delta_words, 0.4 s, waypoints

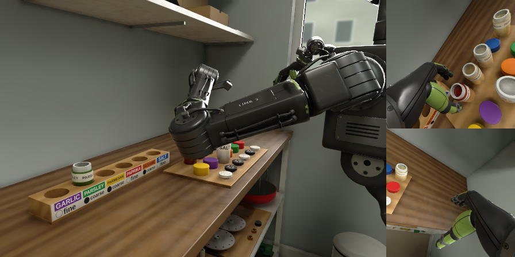R 427 78 1246, 1 100 0, -70 0 71, 96, tips 15 -12 123, 21 106 124, 4 106 125, -13 107 122, -28 104 102. L -4 210 933, 0 100 0, 52 0 -85, 69, tips 15 -5 125, 23 -89 126, 7 -89 126, -10 -40 66, -22 -39 59. Base. Camera 333, 0 21 98, 100 -2 0

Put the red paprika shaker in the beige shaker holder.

R right 0 tipaway 0 L left 1 down 9 near 1 tipaway 0 close 6t500496500i500504500m500505500r500500500l500500500
